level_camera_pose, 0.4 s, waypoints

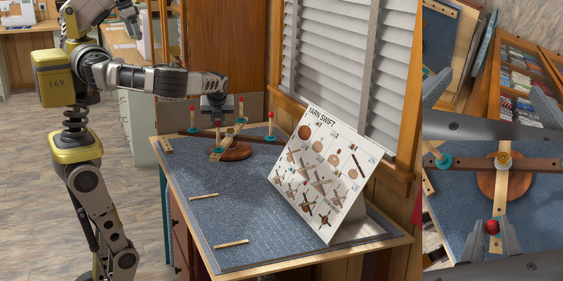R 10 578 1548, 2 85 52, 100 0 -3, 20. L -335 341 2002, 23 97 11, -43 0 90, 110. Base. Camera 778, -1 39 92, 100 2 0
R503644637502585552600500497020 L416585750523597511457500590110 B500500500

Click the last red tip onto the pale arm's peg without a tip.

R502646637502586552600500497000
